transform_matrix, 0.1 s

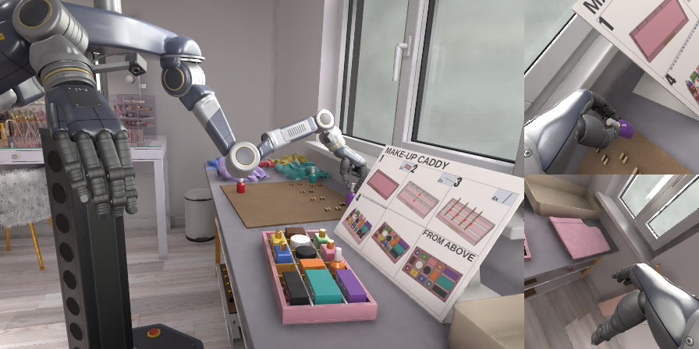R 401 -330 1013, 0 0 -100, 94 -34 0, 96, tips 15 -12 123, 21 106 124, 4 106 125, -13 107 122, -28 104 102. L 554 472 851, 1 0 -100, -97 -26 -1, 5, tips 15 -39 123, 23 -59 125, 6 -59 124, -10 -40 60, -21 -39 54. Base. Camera 762 -610 1143, -43 87 -24, 89 45 2
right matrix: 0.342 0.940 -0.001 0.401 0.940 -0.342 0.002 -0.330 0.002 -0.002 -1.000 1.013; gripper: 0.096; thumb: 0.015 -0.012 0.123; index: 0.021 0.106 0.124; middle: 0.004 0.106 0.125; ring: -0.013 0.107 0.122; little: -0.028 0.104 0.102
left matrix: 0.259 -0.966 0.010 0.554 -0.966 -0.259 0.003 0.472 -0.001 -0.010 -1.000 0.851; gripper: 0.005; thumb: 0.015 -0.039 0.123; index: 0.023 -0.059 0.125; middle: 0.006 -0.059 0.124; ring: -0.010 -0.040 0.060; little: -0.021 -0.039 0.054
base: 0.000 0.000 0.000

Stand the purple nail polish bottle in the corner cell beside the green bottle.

right matrix: 0.342 0.940 -0.001 0.401 0.940 -0.342 0.002 -0.331 0.002 -0.002 -1.000 1.013
left matrix: 0.216 -0.976 0.009 0.525 -0.976 -0.216 0.003 0.419 -0.001 -0.009 -1.000 0.864; gripper: 0.000; thumb: 0.017 -0.059 0.115; index: 0.021 -0.048 0.121; middle: 0.005 -0.049 0.120; ring: -0.010 -0.040 0.058; little: -0.021 -0.040 0.052
